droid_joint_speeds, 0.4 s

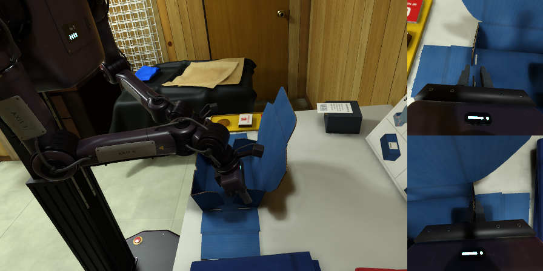R joints -2 -6 -16 88 29 -66 -13, 489 -123 846, 32 0 -95, -1 -100 0, 2. L joints -9 23 -44 97 28 -43 25, 438 112 838, 64 -1 -77, -1 -100 1, 23. Torso joints 885. Base. Camera 486 -655 1405, -13 83 -54, 99 6 -15

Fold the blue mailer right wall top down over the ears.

[-0.45, -0.03, 0.06, 0.18, -0.29, 0.89, 0.12, 1.00, 0.10, -0.08, 0.05, -0.19, -0.12, 0.05, 0.05, 0.79, 0.000, 0.000, 0.000, 0.000]
